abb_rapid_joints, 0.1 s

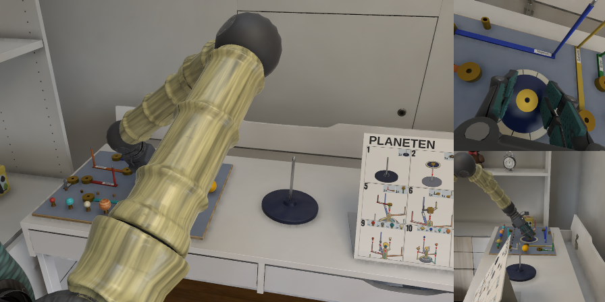R joints 123 20 42 106 -113 -51 105, 848 -78 44, 61 -11 -79, -18 -98 0, 49. Torso joints 476. Camera -195 -419 669, 88 10 -46, 11 -99 0
MoveAbsJ [123.0,20.4,41.9,106.0,-112.6,-51.1,105.1], vmax, fine, tool0;
g_MoveTo 48.9;
Set_torso [476.0];

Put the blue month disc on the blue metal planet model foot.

MoveAbsJ [123.1,20.5,41.9,105.9,-112.5,-51.1,105.0], vmax, fine, tool0;
g_MoveTo 8.9;
